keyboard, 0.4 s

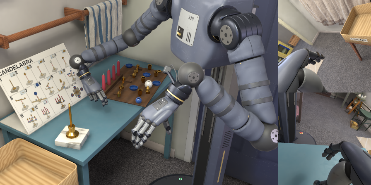R -171 788 1307, 24 96 16, 55 0 -84, 59, tips 15 11 125, 23 85 126, 6 85 125, -10 40 66, -21 39 59. L 54 570 741, 0 100 0, 92 0 40, 96, tips 15 12 123, 21 -106 124, 4 -106 125, -13 -107 122, -28 -104 102. Base. Camera 882, 1 49 87, 100 -3 0

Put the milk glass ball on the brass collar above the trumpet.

R> d73 r1 w88 q28 z3
